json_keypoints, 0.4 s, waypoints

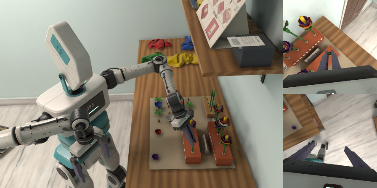R 384 -217 341, 0 0 -100, 0 -100 0, 128. L 584 260 150, 46 -2 -89, -5 -100 0, 13. Base. Camera 945 -559 1164, -50 61 -61, 80 59 -8
{"right": {"points": [383.4, -217.0, 460.6, 383.7, -142.9, 340.6, 383.4, -290.9, 340.6]}, "left": {"points": [528.1, 262.7, 256.2, 582.8, 243.7, 149.8, 584.3, 276.3, 149.8]}, "base": [0.0, 0.0, 0.000]}

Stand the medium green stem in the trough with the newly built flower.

{"left": {"points": [528.0, 262.6, 255.1, 582.6, 238.2, 148.8, 584.5, 281.8, 148.8]}}
